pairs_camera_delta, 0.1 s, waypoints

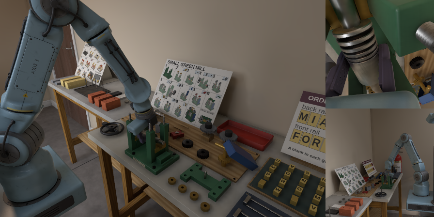R -47 92 806, 19 79 59, 66 -55 52, 42. Base. Camera 1369, -1 -91 -42

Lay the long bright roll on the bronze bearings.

position x=-1 y=-1 z=-1 rotation rx=-0.4 ry=+0.0 rz=+0.2 grip=-10 | base forward=+0 left=+1 turn_left=+0.0
